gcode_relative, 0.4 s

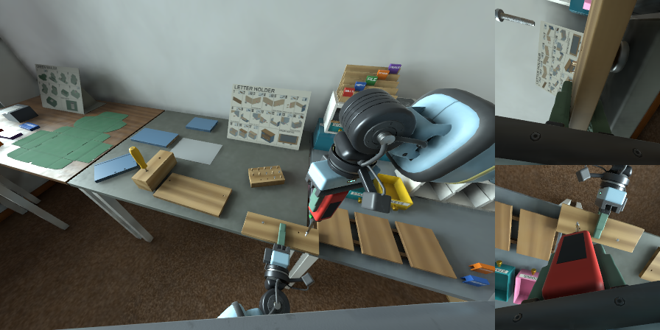R 380 -190 1018, 0 0 -100, -19 98 0, 42. L 423 -135 794, 95 -30 1, 1 0 -100, 16. Base. Head -3 45. Camera 182 -4 1345, 71 -4 -70, -5 -100 0

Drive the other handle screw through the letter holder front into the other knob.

T1 G91 G1 X7.9 Y1.7 Z-7.2 A0.0 B0.0 C0.0 S32.1
T2 G91 G1 X0.0 Y0.0 Z0.0 A0.0 B0.0 C0.0 S0.0
